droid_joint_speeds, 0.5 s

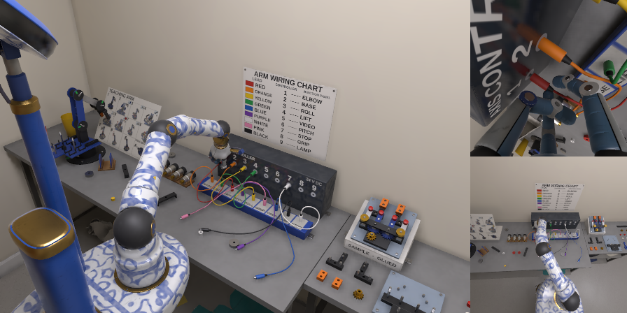R joints -36 65 -40 63 63 49 165, 715 248 916, 32 29 -90, -95 6 -31, 24, tips 0 28 103, 14 7 146, -14 7 146. Torso joints 574. Base. Camera -372 -681 1841, 67 52 -53, 62 -79 1

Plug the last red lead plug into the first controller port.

[0.00, 0.01, 0.00, -0.01, 0.00, 0.00, 0.01, 0.94, 0.000, 0.000, 0.000, -0.026, -0.011, -0.008, 0.027, -0.014, -0.010, 0.000, 0.000, 0.000, 0.000]
